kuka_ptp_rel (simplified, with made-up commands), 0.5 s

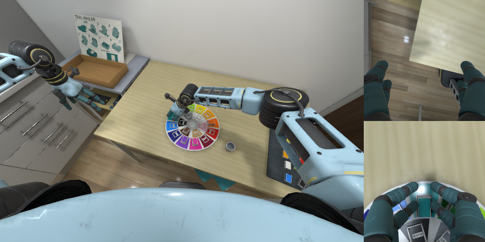R joints 77 10 -105 72 -96 45 -92, 520 76 37, 17 39 -91, 92 -40 0, 18, tips 19 -17 131, 19 17 131, -19 17 131, -19 -18 131. L joints 107 81 -108 99 -88 88 -73, 439 444 195, 0 0 -100, 0 -100 0, 112, tips 19 66 131, 19 -66 131, -19 -66 131, -19 66 131. Torso joints 679. Base. Camera 122 6 611, 52 3 -85, 5 -100 0

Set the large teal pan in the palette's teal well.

R: GRIP(30.9)
R: SET_thumb({thumb_x 0.0, thumb_y -6.8, thumb_z -0.1})
R: SET_index({index_x 0.0, index_y 7.3, index_z -0.1})
R: SET_middle({middle_x 0.0, middle_y 12.0, middle_z 0.9})
R: SET_ring({ring_x 0.0, ring_y -10.1, ring_z 0.4})
